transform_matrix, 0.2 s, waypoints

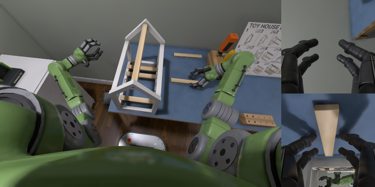R 529 -276 25, 0 56 -83, -100 0 0, 44, tips 18 -30 147, 18 31 146, -18 30 146, -18 -30 147. L 614 340 151, 76 -64 0, 0 0 -100, 40, tips 18 28 146, 18 -28 146, -18 -28 147, -18 28 147. Base. Camera 93 9 645, 43 6 -90, 13 -99 0
right matrix: -0.001 -1.000 0.002 0.529 -0.831 0.002 0.556 -0.276 -0.556 -0.001 -0.831 0.025; gripper: 0.044; thumb: 0.018 -0.030 0.147; index: 0.018 0.031 0.146; middle: -0.018 0.030 0.146; ring: -0.018 -0.030 0.147
left matrix: -0.645 -0.003 0.764 0.614 -0.764 0.001 -0.645 0.340 0.001 -1.000 -0.003 0.151; gripper: 0.040; thumb: 0.018 0.028 0.146; index: 0.018 -0.028 0.146; middle: -0.018 -0.028 0.147; ring: -0.018 0.028 0.147
base: 0.000 0.000 0.000

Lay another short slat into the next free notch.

right matrix: -0.001 -1.000 0.001 0.529 -0.829 0.002 0.559 -0.276 -0.559 0.000 -0.829 0.022; gripper: 0.041; thumb: 0.018 -0.027 0.147; index: 0.018 0.029 0.147; middle: -0.018 0.028 0.146; ring: -0.018 -0.027 0.147
left matrix: -0.645 -0.003 0.764 0.615 -0.764 0.001 -0.645 0.340 0.001 -1.000 -0.003 0.151; thumb: 0.018 0.029 0.146; middle: -0.018 -0.029 0.146
